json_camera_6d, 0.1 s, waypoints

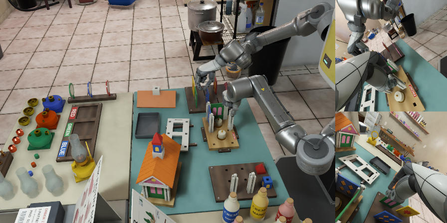R 171 -115 1449, -8 77 63, -100 -3 -9, 0, tips 17 41 133, 18 60 133, 7 47 79, -11 43 70. L 285 2 1319, 6 76 65, 8 64 -76, 4, tips 16 -37 134, 17 -66 135, 7 -49 68, -11 -47 60. Base. Camera 1008, -5 -77 -64
{"right": {"position": [0.171, -0.115, 1.449], "rotation": [0.053, 0.636, -0.770, -0.995, -0.029, -0.093], "gripper": 0.000, "thumb": [0.017, 0.041, 0.133], "index": [0.018, 0.060, 0.133], "middle": [0.007, 0.047, 0.079], "ring": [-0.011, 0.043, 0.070]}, "left": {"position": [0.285, 0.002, 1.319], "rotation": [0.995, -0.100, 0.022, 0.081, 0.641, -0.763], "gripper": 0.004, "thumb": [0.016, -0.037, 0.134], "index": [0.017, -0.066, 0.135], "middle": [0.007, -0.049, 0.068], "ring": [-0.011, -0.047, 0.060]}, "base": [0.000, 0.000, 0.000]}

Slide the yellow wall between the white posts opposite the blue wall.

{"right": {"position": [0.156, -0.157, 1.514], "rotation": [0.046, 0.634, -0.772, -0.995, -0.041, -0.093], "gripper": 0.003, "thumb": [0.016, 0.036, 0.135], "index": [0.017, 0.065, 0.135], "middle": [0.007, 0.047, 0.081], "ring": [-0.011, 0.043, 0.071]}, "left": {"position": [0.284, -0.004, 1.347], "rotation": [0.995, -0.098, 0.024, 0.082, 0.650, -0.756], "gripper": 0.000, "thumb": [0.018, -0.056, 0.127], "index": [0.020, -0.046, 0.128], "middle": [0.007, -0.049, 0.068], "ring": [-0.011, -0.046, 0.061]}, "base": [0.000, -0.001, 0.000]}
